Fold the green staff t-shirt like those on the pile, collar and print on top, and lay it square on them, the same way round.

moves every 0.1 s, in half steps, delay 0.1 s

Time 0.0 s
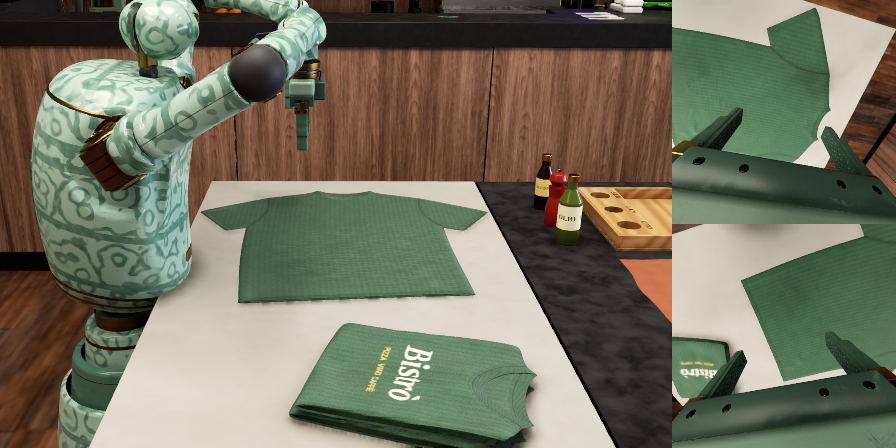C521 R484602640500600500498500600110e470554569 L470602730500600500498500600110e406539761

hold
B497501500
B491505500
B482511500
L494498502 B473516501
B465520501
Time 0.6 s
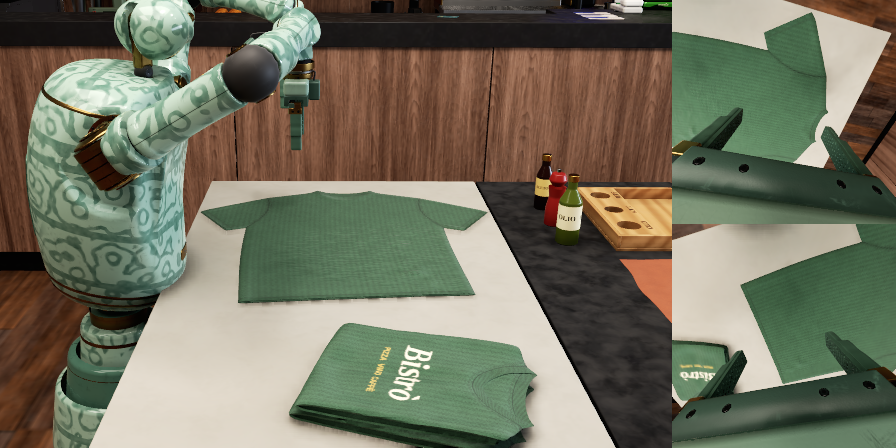C521 R478602643499600500498500600110e463554573 L464602734499600500498500600110e399539765

R496498501 B459524501
B457526501
B455526501
B456525501
B459523501
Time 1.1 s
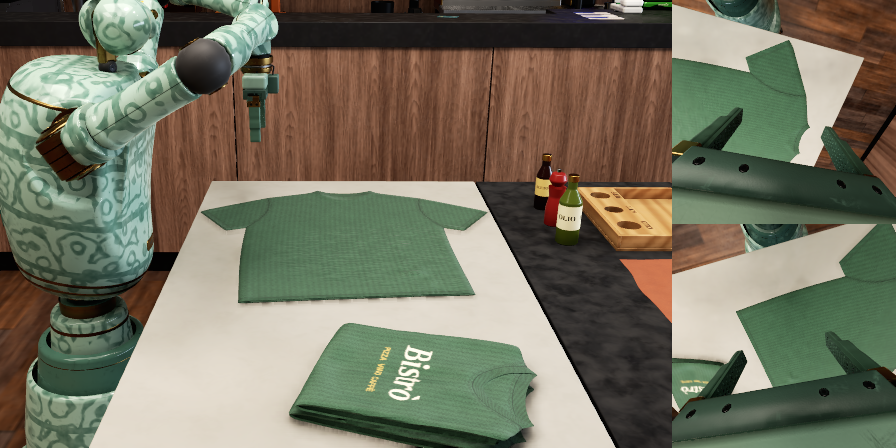C521 R455602657500600500498500600110e441554586 L441602747500600499498501600110e376539778

B465520501
B471517500
B480512500
B490506500
hold
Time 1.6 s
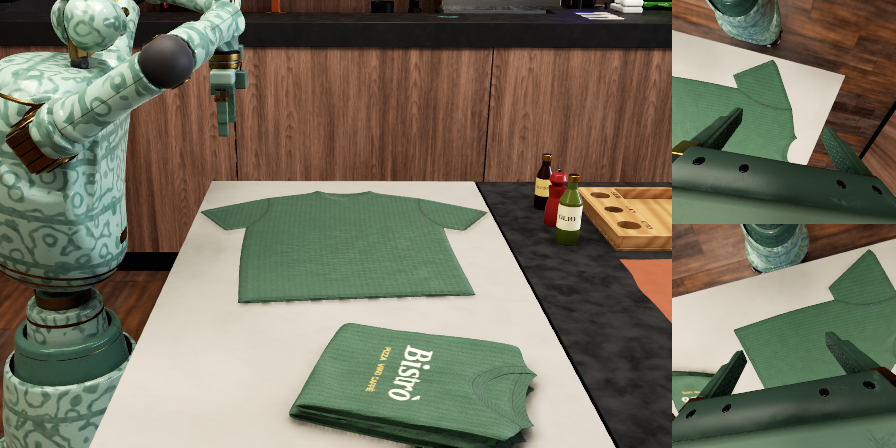C521 R441602664500600500498500600110e428554593 L427602754500600499498501600110e362539785

hold
hold
hold
hold
hold
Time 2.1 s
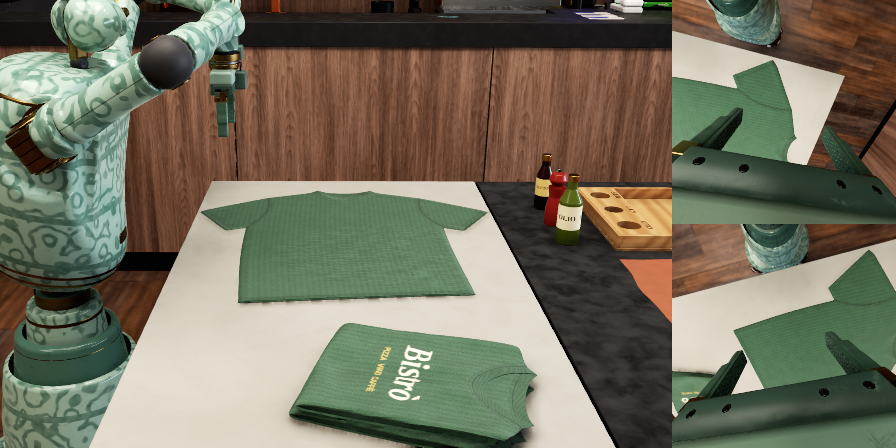C521 R442602664500600500498500600110e428554593 L427602754500600500498500600110e362539785

hold
L498500501
L494502508500496500500
L492506520497492499500
L488512533497486497500
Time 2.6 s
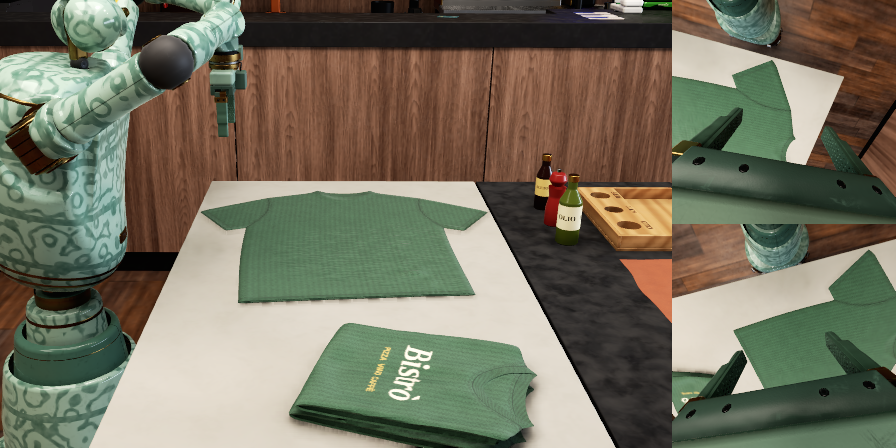C521 R442602664500600500498500600110e428554593 L427603756500600499495501600110e361540786

L483520544495482497500e469536533
L476530548494478500500e467550540
L474542548492476501500e464562543
L472554543490476501500e464572545
L473566532488478502500e471582545
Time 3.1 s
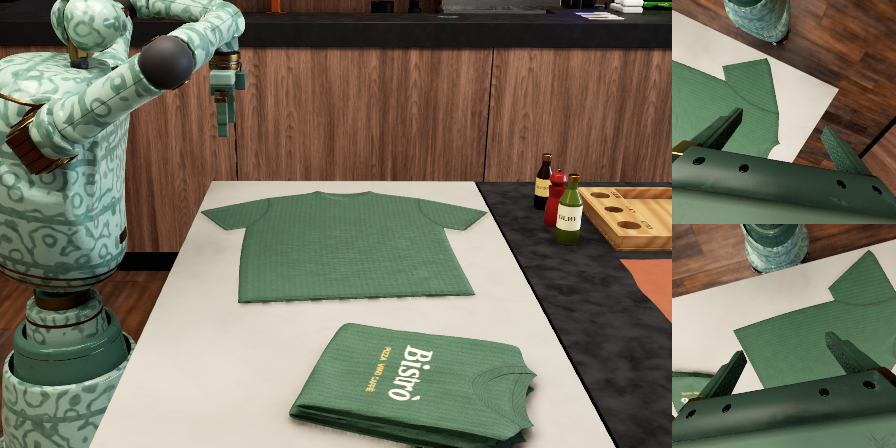C521 R442602664500600500498500600110e428554593 L421612767502600492476508597110e352554796

L476576518487482504500e483594545
L483584499487488506500e498600540
L491588480487492506500e514606536
L498584461490498508500e531606530
L505578446494506506500e547600523
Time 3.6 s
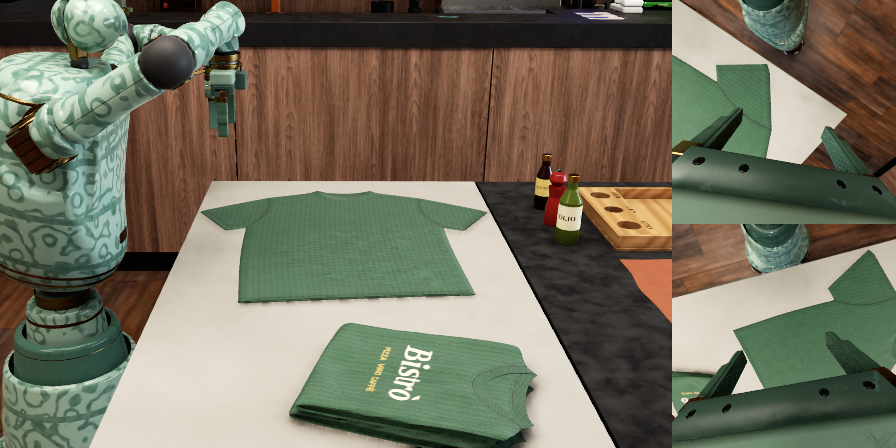C521 R442602664500600500498500600110e428554593 L418633766499598480466518592110e352580806

L510570434497512505500e564586515
L514560426503516501500
L514548428506518500500e581558497
L513538431510520499500e587544489
L514528439513522496500e582522486
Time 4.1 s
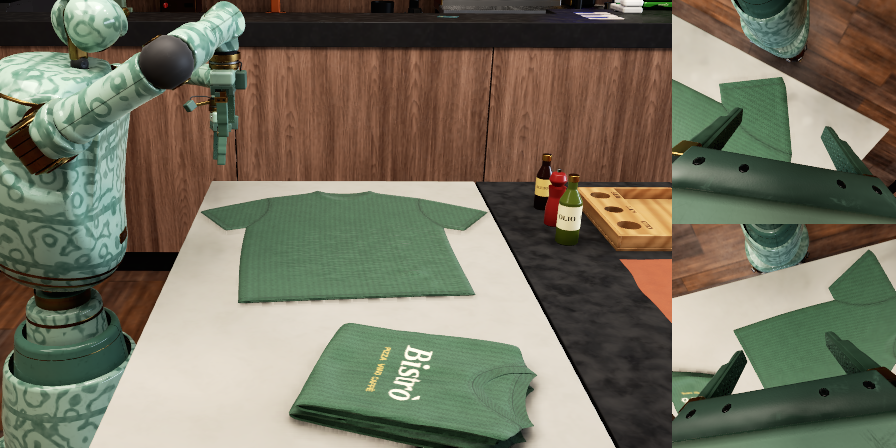C521 R442602664500600500498500600110e428554593 L421648748494598483479515597110e372598807

L512522448515520493500e574510482
L509516457515518493500e567502480
L508510466515516493500e558492483
L507506477512514492500e545490483
L505504484509510495500e532492488
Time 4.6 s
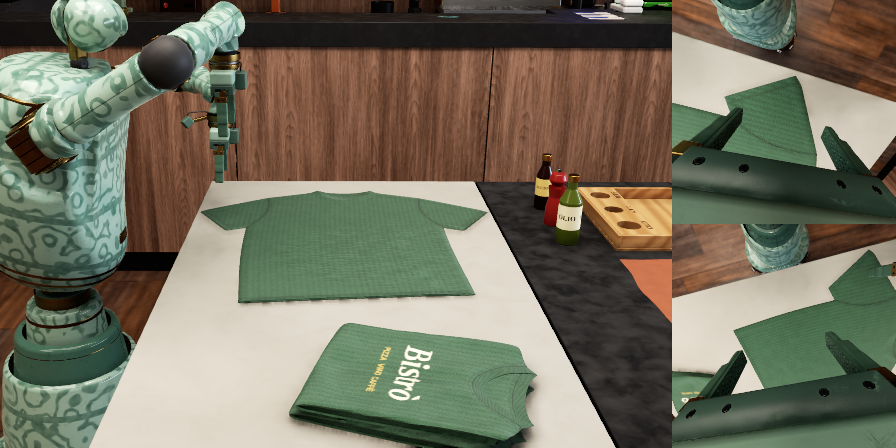C521 R442602664500600500498500600110e428554593 L424653737498600497495503600110e389598802

L501502491505506496500e520494489
L501500496
L499500498
L500498500500500500500
hold
hold
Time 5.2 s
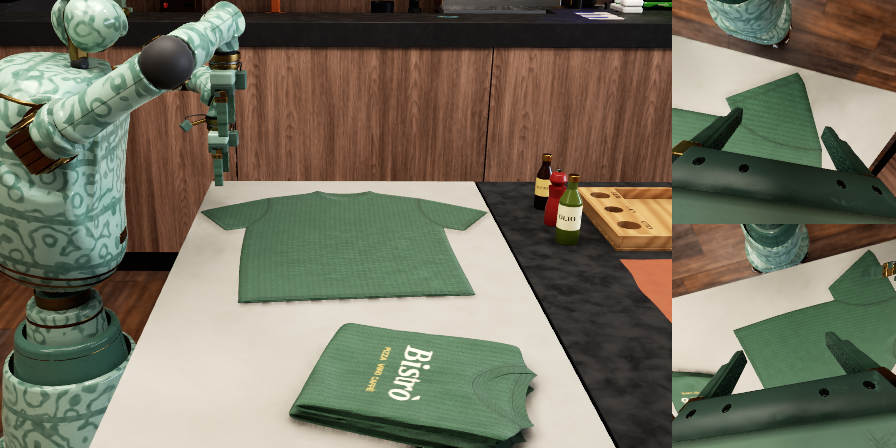C521 R442602664500600500498500600110e428554593 L424653736500600500498500600110e392597801

hold
R505510488500516500497 L497502499500500500497
R508522474500532500494 L497504499500500500494
R510528467500540500500 L497504499
R510528467500540500500
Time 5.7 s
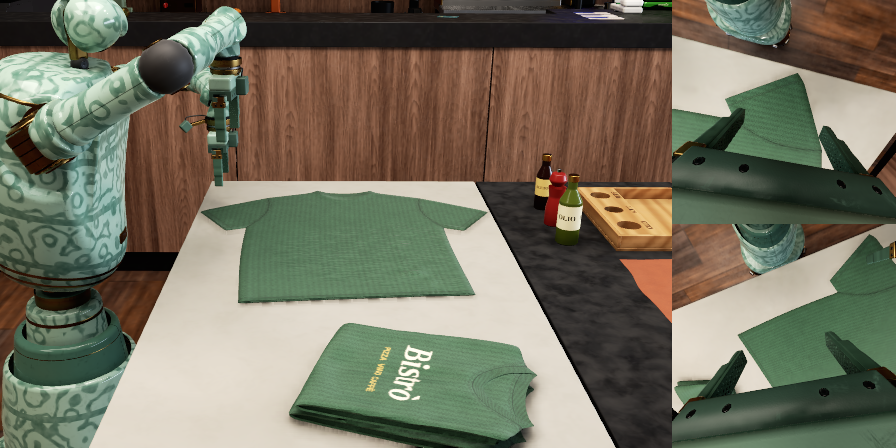C521 R443606660500600500516500599110e428557589 L424654736500600500498500600104e392597801

R509528470500540500500 L498504501
R510526472500538500500 L498504501500500500495
R510526472500538500493 L498504501
R510526472500538500490 L498502501502500499497
R510526472500540500500 L497504499
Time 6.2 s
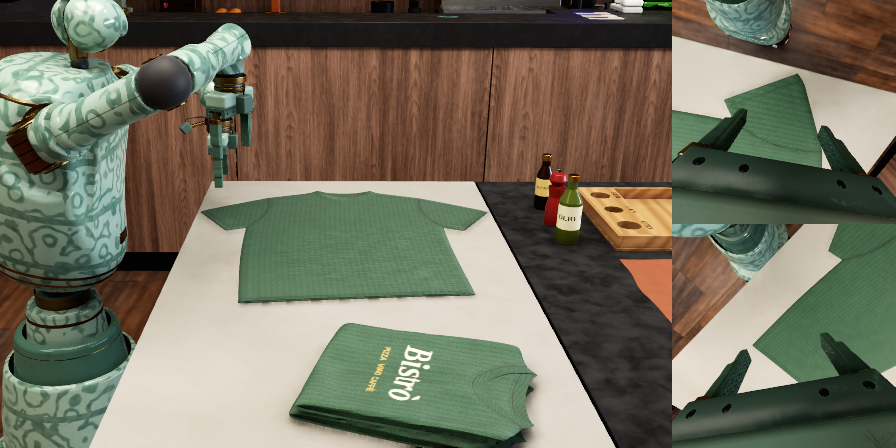C521 R446613652499600500549500587094e428562582 L424655736500600500498500600096e392598801

R510526472500540500497 L497504499
R510526474500538500500
R508526474499538498497 L498502501500500500495
R508526474500540500500 L498504501
R507526475500540500497 L497504499500500500497
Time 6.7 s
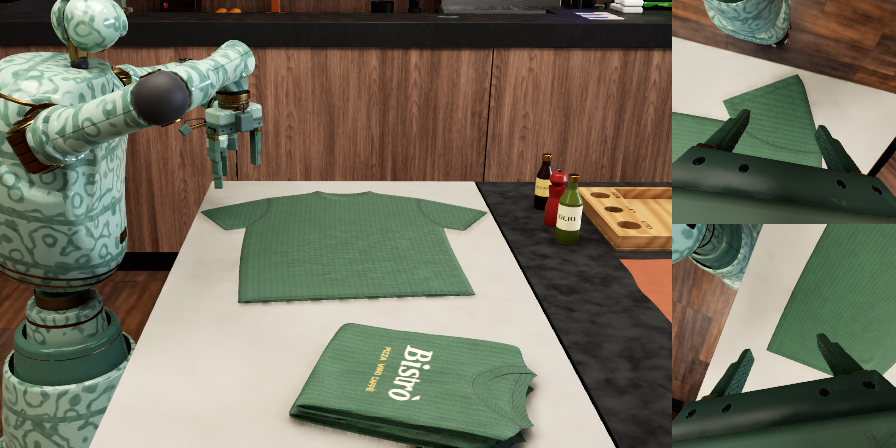C521 R449620645500600500577500564088e428567576 L424656736500600500498500600091e392598801

R507526475500538500500 L497504499
R507524477500538500497 L498504501500500500497
R507524477500538500500 L498504501
R505526477500540500496 L498504501
R505524477500540500500 L497504499
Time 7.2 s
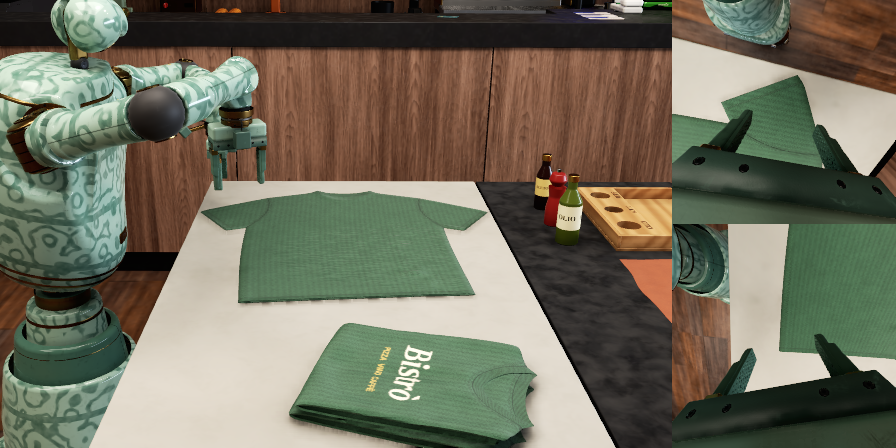C521 R451627639500600500594500533078e427572570 L423657736500600500498500600085e392599801

R506524479499540498497 L497502499500500500495
R506524479500538500500 L498502501
R505524482500538500500 L498504501500500500497
R505524482500540500500 L498504501
R503524482500540500495 L497504499
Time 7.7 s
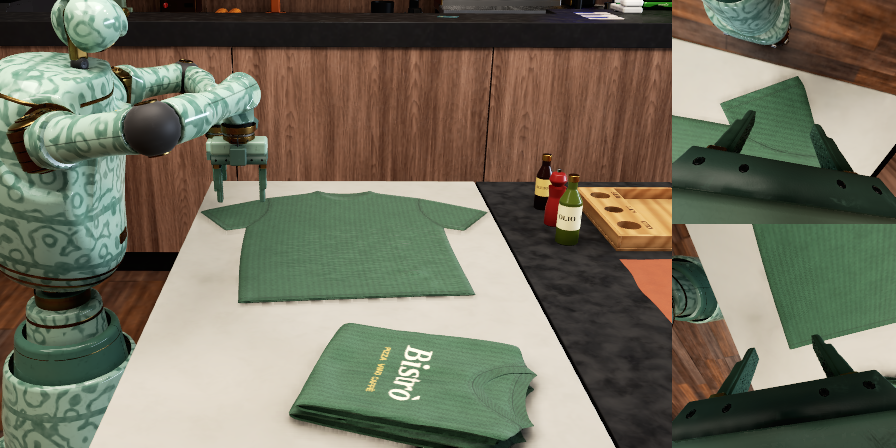C521 R452634634500600500600500498075e426577566 L423658736500600500498500600077e391599801

R502524480500538500500
R502524480500538500497 L498504501500502500495
R505524482500538500500 L498504501
R503524484500540500497 L498504501500500500497
R503524484500540500500 L497502499
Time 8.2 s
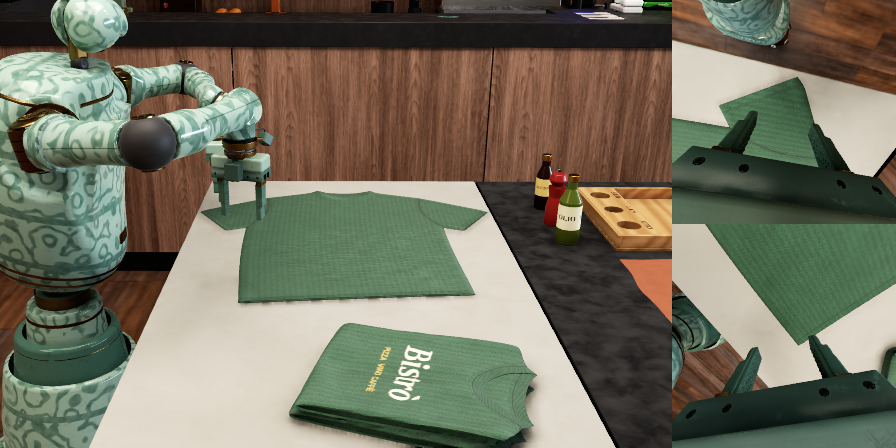C521 R453640629500600500593500463064e424583562 L423659736500600500499500600069e391600801

R503522484500538500500 L497502499
R503522484500538500500 L498504501
R503522484499538498495 L498504501499500498495
R501524485500540500500 L498504501
R501522485500538500500 L497502499500500500497
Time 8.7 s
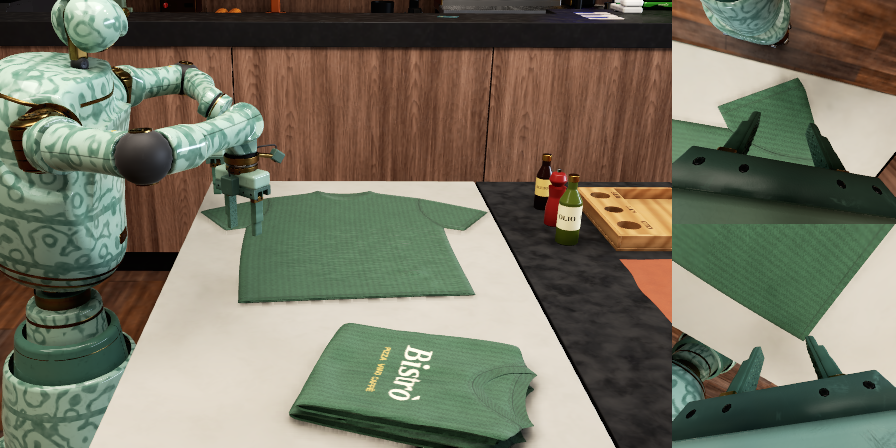C521 R454647625500600500574500433059e423588559 L422660736501600500498500600064e391600801

R501522485500540500500 L497504499
R502522487500538500495 L498504501500500500497
R502524487500540500500 L498504501
R502522487500540500497 L498502501
R502522487500538500500 L497502499
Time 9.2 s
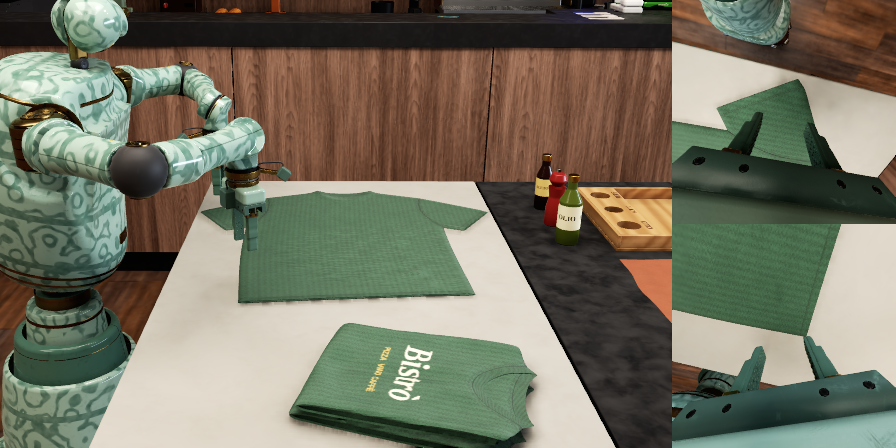C521 R455653621500600500546500411051e421593557 L422661736500600500498500600058e391601801

R502522487500538500500 L498504501500500500495
R501522489500538500500 L498504501
R501520489500538500495 L498504501500500500497
R499522490500540500500
R501520489499538498500 L497502499
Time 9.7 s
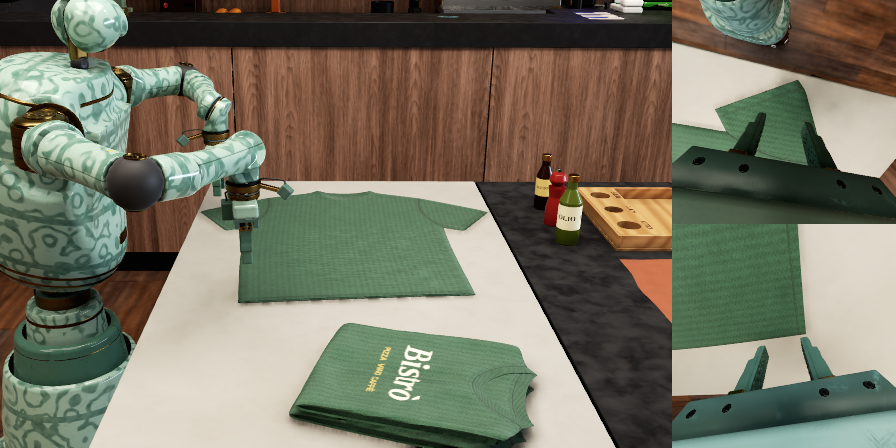C521 R455659618500600500512500401046e419597555 L422662736500600500498500600050e390601801

R500512494500522500500 L497502499
R499504498500508500500
hold
hold
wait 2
R499522503 L498518501
